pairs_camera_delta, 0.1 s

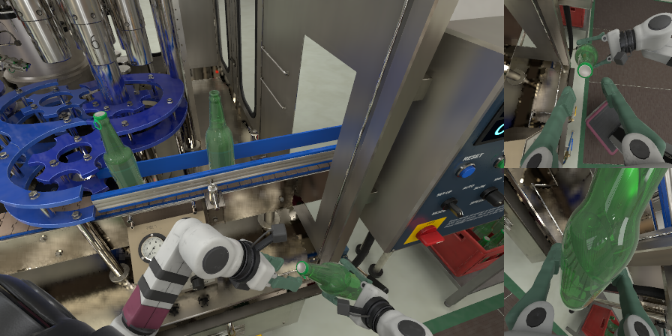R 221 288 682, -35 -17 92, 51 -86 4, 78. L 67 216 544, 66 42 63, 51 37 -78, 44. Head 29 43. Camera 1591, 0 -73 -68

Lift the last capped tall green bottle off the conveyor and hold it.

R: position x=+0 y=-1 z=-2 rotation rx=+0.2 ry=+0.1 rz=-0.2 grip=-10 | L: position x=+11 y=+7 z=+8 rotation rx=+0.0 ry=-0.5 rz=+0.5 grip=-3 | head pan=+0.1 tilt=-0.1
